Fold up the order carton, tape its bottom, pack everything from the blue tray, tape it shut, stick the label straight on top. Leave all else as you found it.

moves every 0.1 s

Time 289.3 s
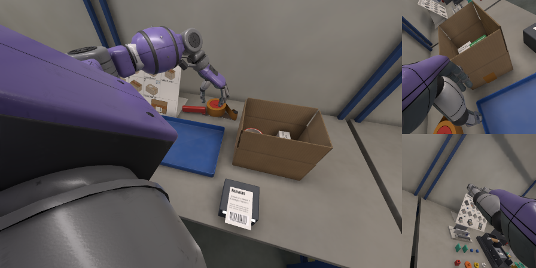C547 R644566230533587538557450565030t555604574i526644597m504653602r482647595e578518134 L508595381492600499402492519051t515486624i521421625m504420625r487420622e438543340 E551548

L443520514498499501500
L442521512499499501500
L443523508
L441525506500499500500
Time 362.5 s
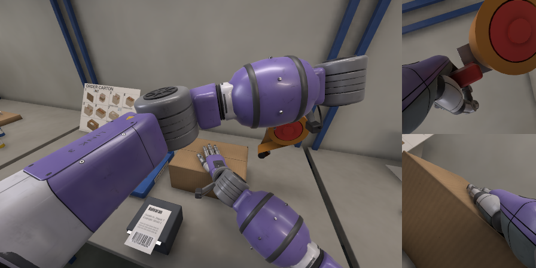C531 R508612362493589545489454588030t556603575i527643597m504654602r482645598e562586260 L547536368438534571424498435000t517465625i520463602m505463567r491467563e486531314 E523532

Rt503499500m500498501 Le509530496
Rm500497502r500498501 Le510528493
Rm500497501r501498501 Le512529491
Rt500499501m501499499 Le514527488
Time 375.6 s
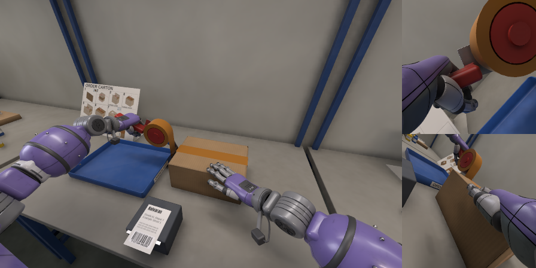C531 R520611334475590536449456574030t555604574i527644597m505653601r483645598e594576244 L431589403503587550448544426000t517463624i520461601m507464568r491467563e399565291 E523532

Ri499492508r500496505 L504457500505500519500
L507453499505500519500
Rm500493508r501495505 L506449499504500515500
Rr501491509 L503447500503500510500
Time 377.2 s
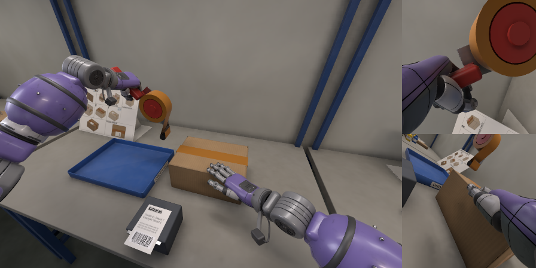C531 R520611334475590537449456574030t555604574i527643597m504654602r482645597e594577244 L432550403472576559435530431000t517461624i520460600m505463567r491467563e401552299 E523532

hold
hold
R501498499
R502484499i500492509
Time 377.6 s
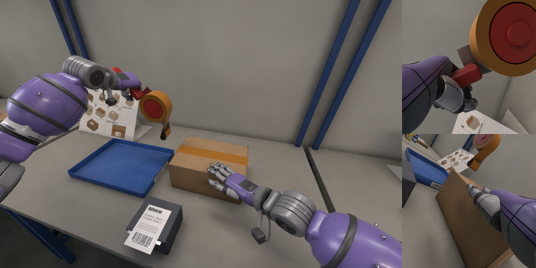C531 R520609334476591535448458575027t555604574i527640600m505651605r483642600e594576244 L432550403472576559435530431000t517461624i520460600m505463567r491467563e401552298 E523532

R508475499 L500499500
R516470498i500499502m500499501r499502498
R526470497i500504496m499505495r499504496
R535472496i500506493m499506494
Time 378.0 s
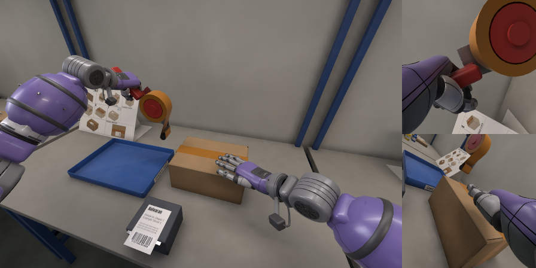C531 R528597333478592533448460576026t555604574i527638603m505650605r482644599e600567244 L432550403473576559435530431000t517461624i520460600m505463567r491467563e401552298 E523532

R540473496499499500500i500505494r500502498
R541473496i500505494m500502498
R540474496500499500500
R538475496500499500500
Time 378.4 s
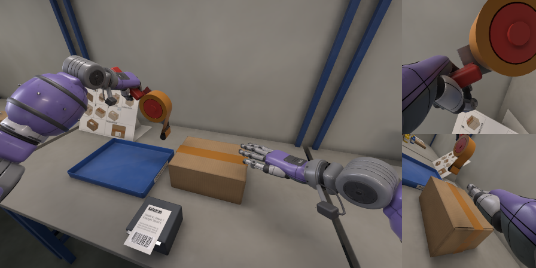C531 R546586331478592532447461575028t555604574i526641600m504654602r482645597e609556236 L432550403473576559435530431000t517461624i520460600m505463567r491467563e401552298 E523532

R524484497i500499500
R508495499i500503496
hold
hold
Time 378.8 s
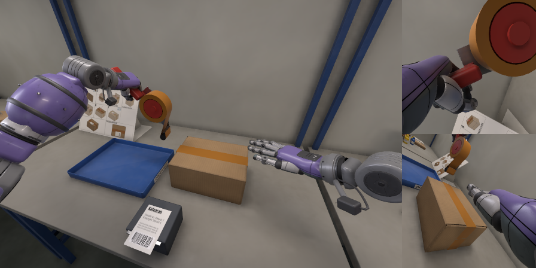C531 R550583331477592532446461575028t555604574i526641601m504654602r482645597e611553234 L432550403472576559435530431000t517461624i520460600m505463567r491467563e401552298 E523532

hold
hold
Ri500499500
Ri501503496
R500501499
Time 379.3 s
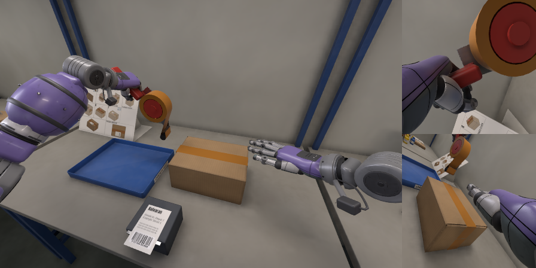C531 R550583331477592532447461575028t555604574i526640602m504654602r482645597e611553234 L432550403472576559435530431000t517461624i520460600m505463567r491467563e401552298 E523532

Re501497500
Ri500503496
hold
R500500500i500499500
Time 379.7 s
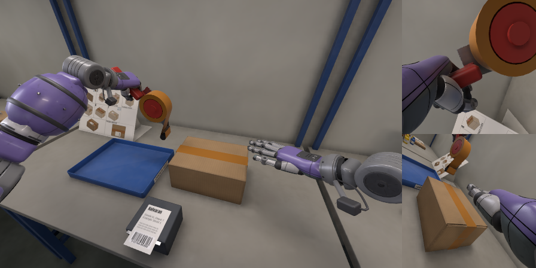C531 R550583330477592532447461575028t555604574i526641601m504654602r482645597e612552234 L432550403472576559435530431000t517461624i520460600m505463567r491467563e401552298 E523532

Ri500503496 B501502500
B501505500
B501508501
B502510501
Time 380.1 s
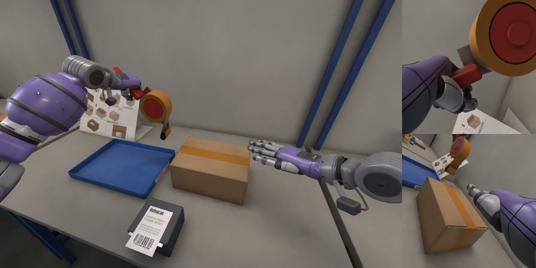C531 R550583331477592532447461575028t555604574i526641600m504654602r482645597e612552233 L432550403472576559435530431000t517461624i520460600m505463567r491467563e402552298 E523532

B503513501
Ri500499500 B504515501
Ri501503496 B504517501
B504519502
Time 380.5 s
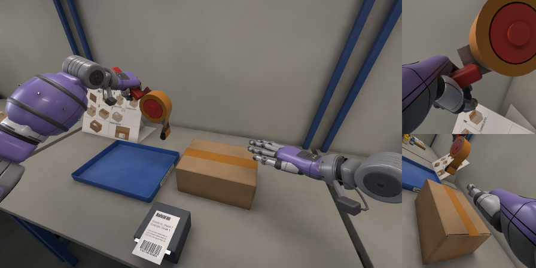C531 R550583331477592532447461575028t555604574i526640602m504654602r482645597e612552233 L432550403472576559435530431000t517461624i520460600m505463567r491467563e402552298 E523532

B504522502
Ri500503496 B505524502
Ri500499500 B506526502
Ri500503496 B506527502
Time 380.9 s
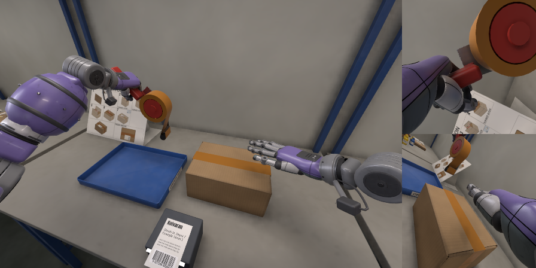C531 R550583331477592532447461575028t555604574i526639602m504654602r482645597e613552233 L432550403472576559435530431000t517461624i520460600m505463567r491467563e402552298 E523532

B507530502
B507531503
B507533503
Ri500499500 B507535503
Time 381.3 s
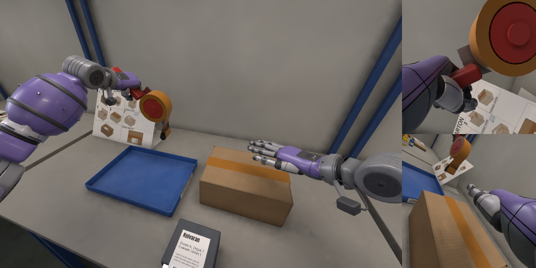C531 R550583331477592532447461575028t555604574i526641600m504654602r482645597e613552232 L432550403472576559435530431000t517461624i520460600m505463567r491467563e403552297 E523532

Ri500503497 B508536502
B508537503
B508538503
Ri500500499 B508538503
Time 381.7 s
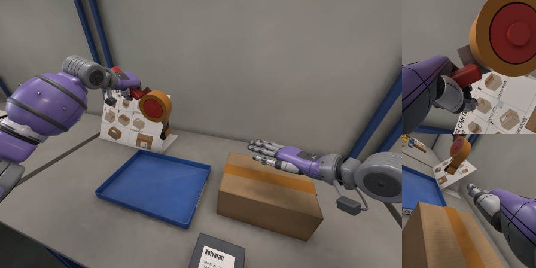C531 R550583331477592532447461575029t555604574i526643598m504654602r482645597e613552232 L432550403472576559435530431000t517461624i520460600m505463567r491467563e403552297 E523532

Ri500500499 B509539503
Ri501500500 B509540503
Ri501503496 B509540503
B509540503
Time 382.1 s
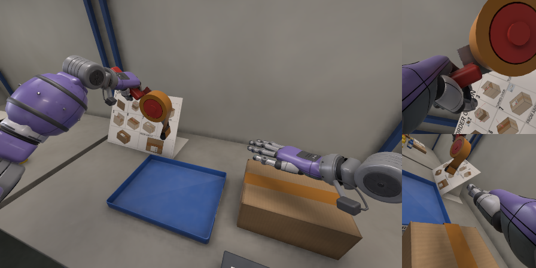C531 R550583331477592532447461575029t555604574i527641600m504654602r482645597e613552232 L432550403472576559435530431000t517461624i520460600m505463567r491467563e403552297 E523532

Ri499500500 B509541504
Ri500499500 B509541504
Ri500503496 B509541503
B508540503
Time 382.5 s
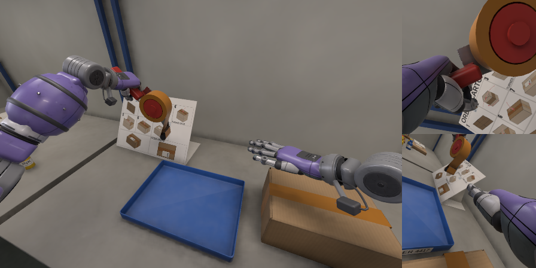C531 R550583330477592532447461575028t555604574i526639602m504654602r482645597e614552232 L432550403473576559435530431000t517461624i520460600m505463567r491467563e403552297 E523532

B508539503
B508538503
B508538503
B508537503
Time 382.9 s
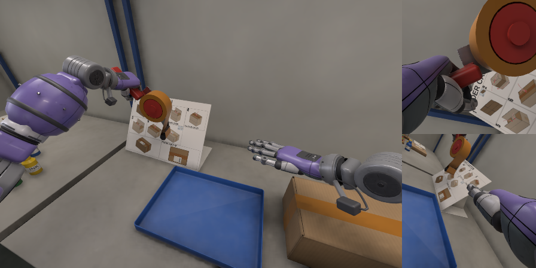C531 R550583331477592532447461575028t555604574i526641601m504654602r482645597e613552232 L432550403472576559435530431000t517461624i520460600m505463567r491467563e403552297 E523532

B508536503
B508534503
B507532502
B507530502
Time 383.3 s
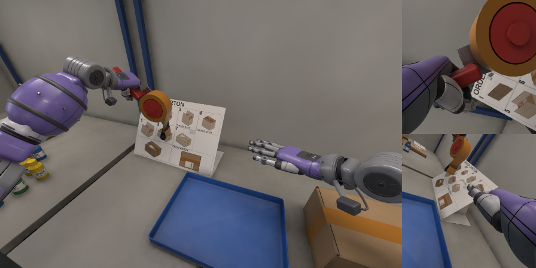C531 R550583330477592532447461575028t555604574i526641601m504654602r482645597e613552232 L432550403472576559435530431000t517461624i520460600m505463567r491467563e403552297 E523532

B506529502
B506527503
B506525502
B505524502
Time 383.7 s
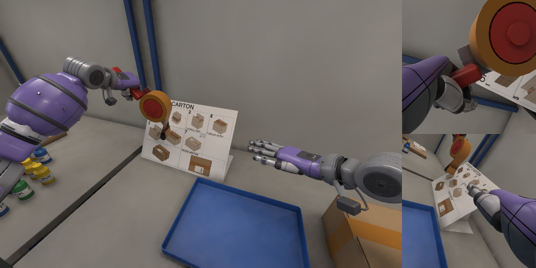C531 R550583331477592532447461575028t555604574i526641601m504654602r482645597e613552233 L432550403473576559435530431000t517461624i520460600m505463567r491467563e402552298 E523532

Ri500499500 B504521502
Ri501503496 B504519502
B504517501
B503514501
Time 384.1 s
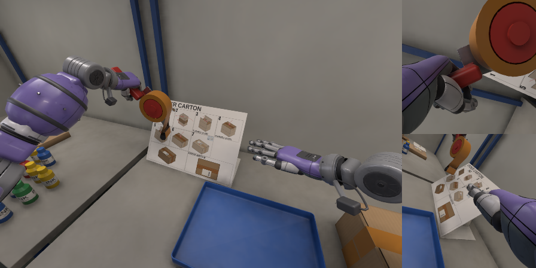C531 R550583331477592532447461575028t555604574i527640601m504654602r482645597e612552233 L432550403473576559435530431000t517461624i520460600m505463567r491467563e402552298 E523532

B503512501
Ri500503496 B502509501
Ri500499500 B502507500
Ri500503496 B501504500
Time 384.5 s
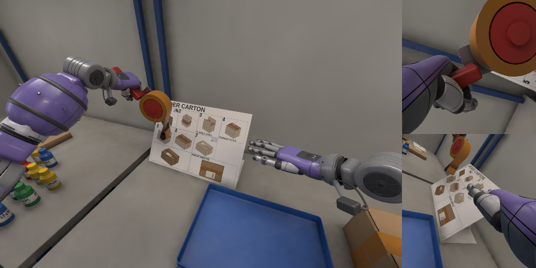C531 R550583331477592532447461575028t555604574i526639602m504654602r482645597e612552233 L432550403473576559435530431000t517461624i520460600m505463567r491467563e401552298 E523532

hold
hold
hold
E493501
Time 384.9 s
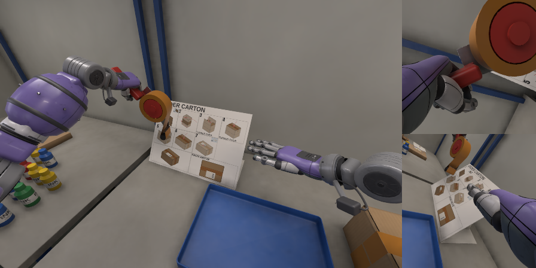C531 R550583331477592532446461575028t555604574i526641600m504654602r482645597e611552234 L432550403472576559435530431000t517461624i520460600m505463567r491467563e401552298 E523532

Ri500499500 E471506
Ri500503496 E440513
E414518
E406520
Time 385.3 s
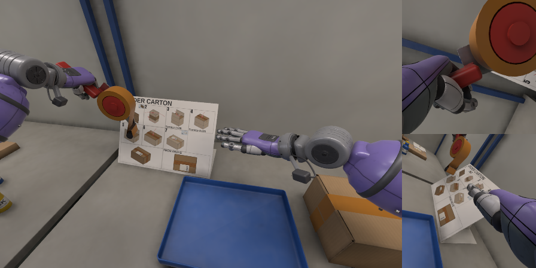C534 R523582340470592525430461559028t555604574i526641601m504654602r482645597e607551262 L391549381459576550454530417000t517461624i520460600m505463567r491467563e387551272 E509535

E422516
Ri500499500
Ri501503496
hold
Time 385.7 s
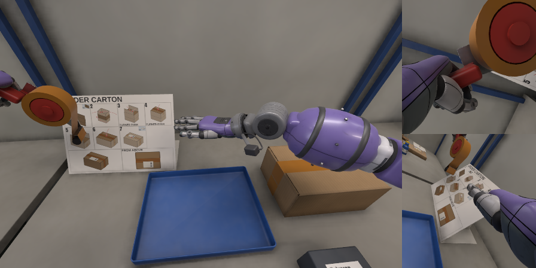C537 R499581343466592518419461543028t555604574i526640602m504654602r482645597e597550284 L361548356449576540472530409000t517461624i520460600m505463567r491467563e380550248 E497538

hold
Ri500503496
hold
Ri500499500
Rt502499500i500503496
Rt520484506i499503496m500498501r500499500
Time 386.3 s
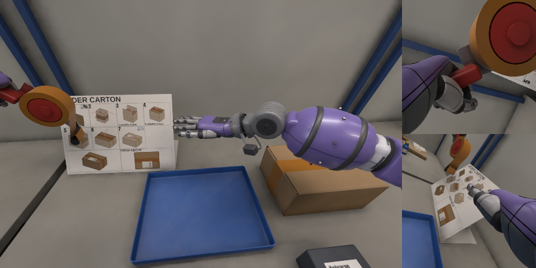C537 R499581343465592518419461543028t556604574i526639602m504654602r482645597e597550284 L361548355449576540473530409000t517461624i520460600m505463567r491467563e380550248 E496538

Rt530454522i497497501m500492505r501498501
Rt515421535i496493504m500487505r503492505
Rt474402534i497495502m500482503r504492505
Rt433406511i498494501m500489500r504490504
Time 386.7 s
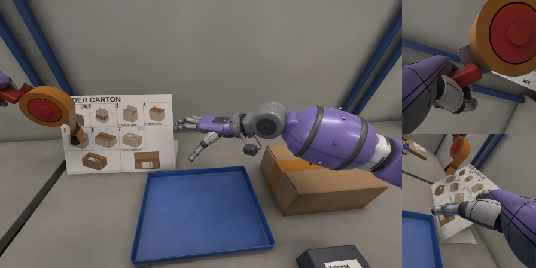C537 R499581343465592518419461543095t575525612i522633606m504638608r485637602e597550284 L361548355449576540473530409000t517461624i520460600m505463567r491467563e380550248 E496538

Rt441440496m500493500
Rt466470488m500497500
Rt493490493
Rt497497496
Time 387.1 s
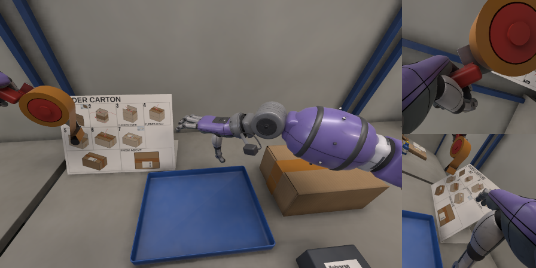C537 R499581343465592518419461543096t518464608i521630607m504630608r488631604e597550284 L361548355449576540473530409000t517461624i520460600m505463567r491467563e380550248 E496538

Rt496500498
R496491501501501499500t497504504i500496504m500496504r500495504 L508501501499500495500
R487469503505505495500i500495505m500495505r500495505 L528508506498499486500
R481451505508509494500t500504504m500495504r500495504 L546512509497498479500
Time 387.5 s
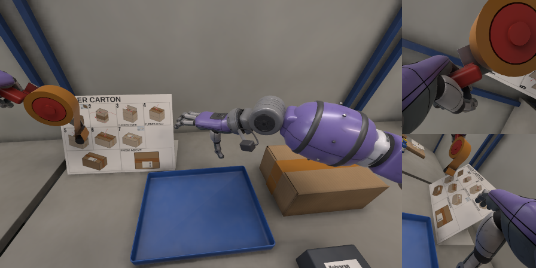C537 R496576344469593522419462544096t515467610i521627610m504627611r488627607e595548287 L366550356455581539476531408000t517461624i520460600m505463567r491467563e381551250 E496538

R481443507509513495500t500501500i500499500m500499500r500497502 L552513509495497477500
R485442507510515498500t500510506i500494503m500496501 L553511507494496477500
R489441506511516502500t500501501i500499501m500499501 L554509506494496477500
R492439504511517506500t500504502i500497502m500498501e484479511 L556507505494496477500
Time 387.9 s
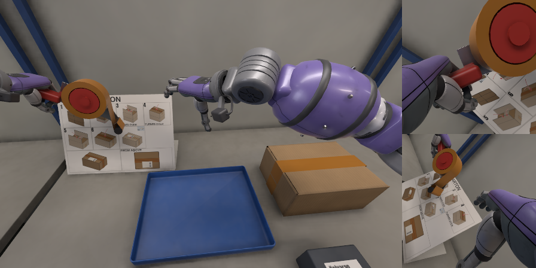C537 R490551348479589541428457555096t515473614i521622613m504623613r488625609e587539294 L390556359482594530491529405000t517461624i520460600m505463568r491467563e387556259 E496538

R496441502510518509500t500495497i500502499m500501500e485479509 L555505503493496478500
R498442501510518511500t500497499e486481508 L555504501493496479500
R499442499510517513500 L557503499492495479500
R501451498508514512500 L557500497491494480500
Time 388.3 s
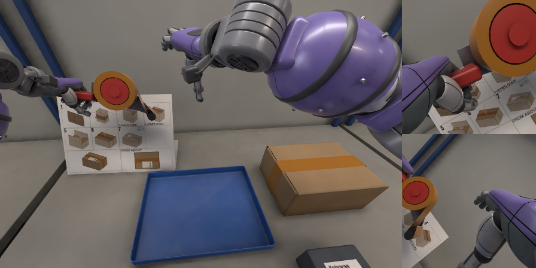C537 R489525349479578559452439563096t515469612i521624612m504624613r488625609e581531298 L415559359509598519505519402000t517461624i520460600m505463568r491467563e395560268 E496538

R501474498505508506500 L556497495490494481500m500496496
L555497493490494483500m501497496
R500501500500500500500 L555495491490493484500m501497495
L554494488489492485500m502497494
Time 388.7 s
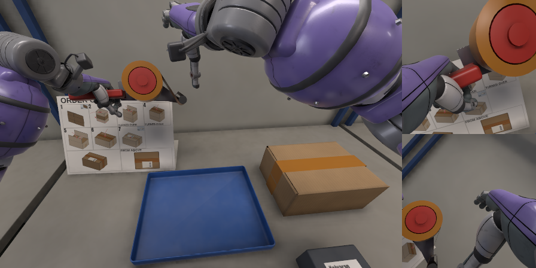C537 R489518349479574563460434564096t515469612i521624612m504624613r488625609e578529299 L440558356531595506517501401000t517461624i520460600m505462568r491467563e405562277 E496538

L554492486489492486500m502498493
L554491484489492487500m502498492e518493516
L553490482489491488500e507482513
L544490483490491490500e502479511
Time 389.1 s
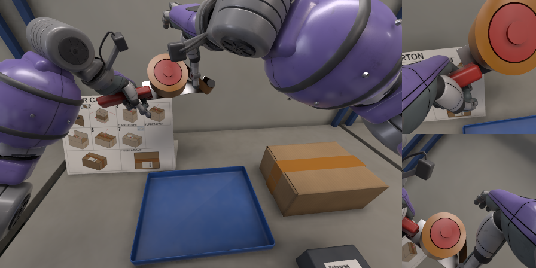C537 R489518349479574563460434564096t515469612i521624612m504624613r488625609e578529299 L464555349547588496528481406000t517461624i520459600m506463567r491467563e413558284 E496538

L524494490e500487506
hold
hold
hold
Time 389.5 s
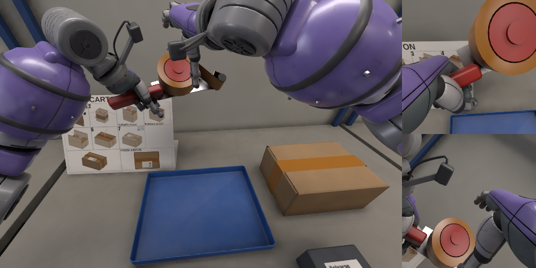C537 R489518349479574563460434564096t515469612i521624612m504624613r488625609e579529299 L471553346551586493531474408000t517460624i520459600m506463567r491467563e413555285 E496538

hold
hold
L500498499
hold
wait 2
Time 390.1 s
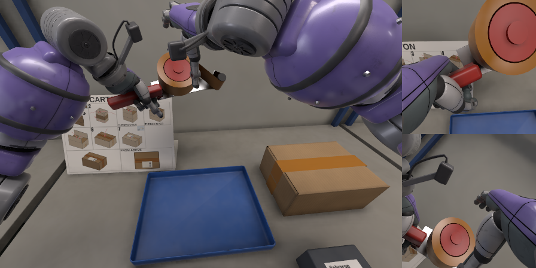C537 R489518349479574563460434564096t515469612i521624612m504624613r488625609e578529299 L470553346551586493531474408000t517460624i520459600m506463567r491467563e413555285 E496538

R496512512499500499500
R492524524498499498500
R491527525 L499499500501500500500
R493523520 L499499500
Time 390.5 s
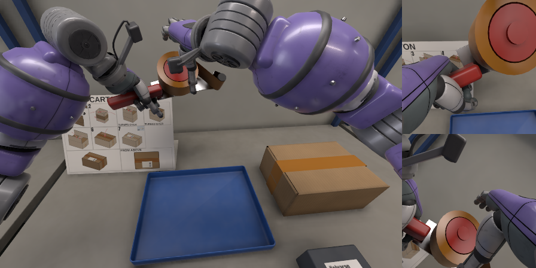C537 R486526356479576561458436565096t515469612i521624612m504624613r488625609e576533300 L470553346551586493531474408000t517460624i520459600m506463567r491467563e413555285 E496538

R494521516500500500500e496509501
R495520515
R497512510
hold
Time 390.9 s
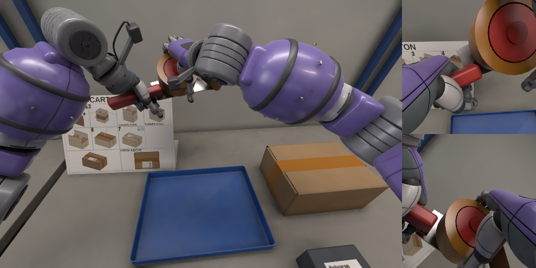C537 R484534363479576561458437565096t515469612i521624612m504624613r488625609e574537300 L470553346551586493531475408000t517460624i520459600m506463567r491467563e413555285 E496538

hold
hold
hold
hold
R500498500
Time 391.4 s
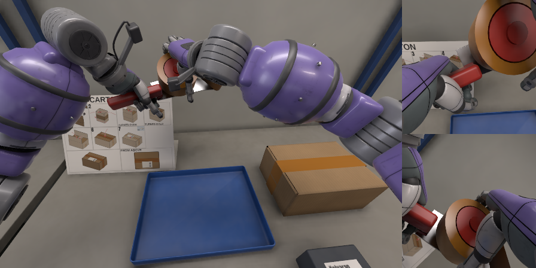C537 R484534363479576561458436565096t515469612i521624612m504624613r488625609e574537300 L470553346551586493531475408000t517460624i520459600m506463567r491467563e413555285 E496538

hold
hold
hold
Rt500505503i500496504m500496504r500496503
hold
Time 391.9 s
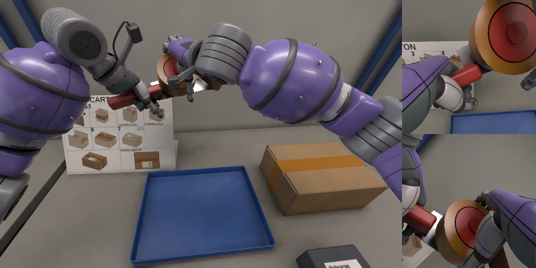C537 R484533363479576561458436565096t515470613i521623613m504623614r488624610e574537300 L470553346551586493531475408000t517460624i520459600m506463567r491467563e413555285 E496538

Ri500494504m500495504r500496503
Rt500502501i500493505m500494504r500497503
Ri500494504m500494504r500497503
Rt500502501i500494504m500494504r500496503
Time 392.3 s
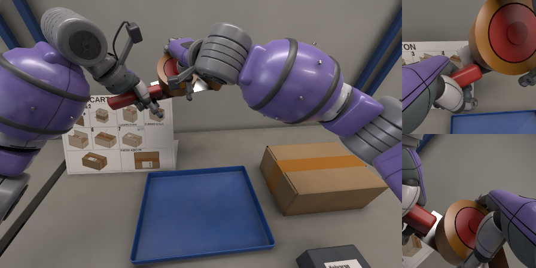C537 R484533363479576561458436565096t515475616i521616619m504616620r488619614e574537300 L470553346551586493531475408000t517460624i520459600m506463567r491467563e413555285 E496538

Rt500503502i500499500m500494503r500495503
Rt500504502m500494503r500495503
Rt500505503m500495503r500495503
Rm500495502r500496503
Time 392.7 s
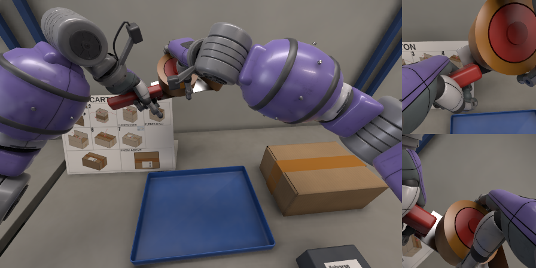C537 R484533363479576561458436565096t515479618i521616618m504609624r488613618e574537300 L470553346551586493531475408000t517460624i520459600m506463567r491467563e413555285 E496538

Rt500503502m500495501r500496503
Rt500504502m500499500r500495502
Rt501508503i500495502m500497501
Rt501526505i500485505m500491501
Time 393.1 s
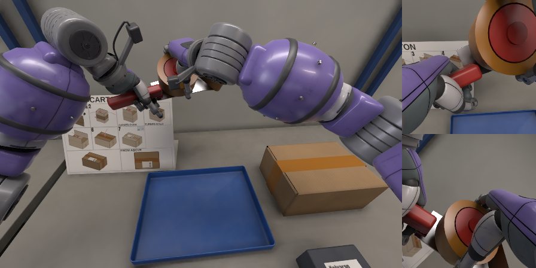C537 R484533363479576561458436565096t514483620i521615619m505608625r488607621e574537300 L470553346551586493531475408000t517460624i520459600m506463567r491467563e413555285 E496538

Rt502543503i499476506m500484501
Rt502546502i499475506m500481501
Rt501541501i499475506m500479501
Rt501539501
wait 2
L501500500501500500500t501494498i499503497m499498498
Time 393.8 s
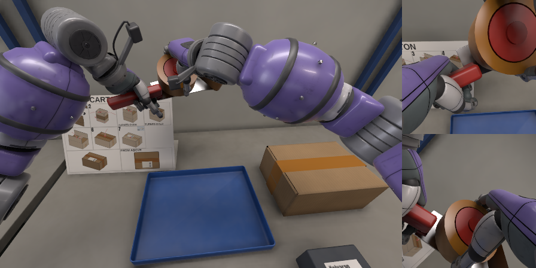C537 R484533363479576561458437565096t515493623i521612619m505608625r488607621e574537300 L470553346551586493531474409000t517460624i520459600m506463567r491467563e413555285 E496538

Lt500501500i500501500m500500499r500500499
Li500499500m501500500r500499500
L500499499t500501500i500499501m501499500r500499501
Lt499501500i500498501m500498500
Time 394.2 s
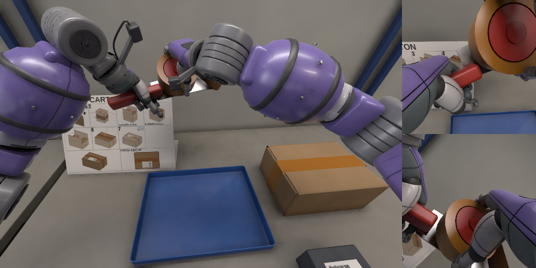C537 R484533363479576561458437565096t514494623i521615618m505610624r488607621e575537300 L470553346551586493531474409000t518463624i520457601m506463569r491466564e413555285 E496538

Ri499471507m499475502 Lt499503500i501497503m500499503r499499505
Lt498517501i503481517m499488535r498487538
Lt498527500i501460522m498464551r497463553
Lt498530499i498446515m499454543r498457543
